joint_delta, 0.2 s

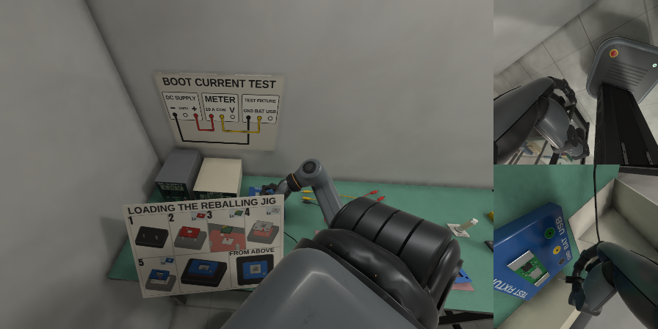R joints -22 14 37 104 -103 94 -3, 381 -374 871, 87 20 -44, -40 81 -43, 0, tips 17 35 107, 25 56 108, 6 45 63, -13 42 57. L joints -40 36 -20 125 40 -100 81, 102 225 724, -66 -64 -39, 0 -52 85, 29, tips 17 -15 108, 27 -77 109, 6 -44 75, -13 -40 67. Torso joints 688. Base. Head -43 45. Camera 110 -56 1446, 52 -49 -70, -68 -73 0

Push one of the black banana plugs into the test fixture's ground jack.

R507499489485527486577500t502505498i500495497m500500500r500500500 L500500500499500500500501t500500500i500500500m500500500r500500500 E501500
